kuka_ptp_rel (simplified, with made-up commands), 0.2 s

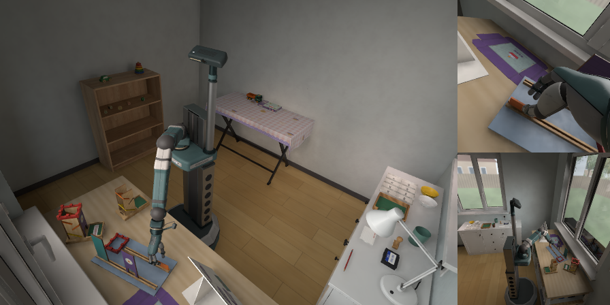R joints -46 65 81 -5 28, 518 511 90, -14 26 -95, 92 40 -2, 24, tips 16 27 124, 22 67 126, 4 66 125. Torso joints 704. Base. Camera 831 1226 1284, -59 -58 -56, -74 67 8

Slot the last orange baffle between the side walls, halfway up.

PTP_REL {A1 -0.10, A2 0.88, A3 -0.50, A4 -0.58, A5 0.17}
GRIP(24.2)
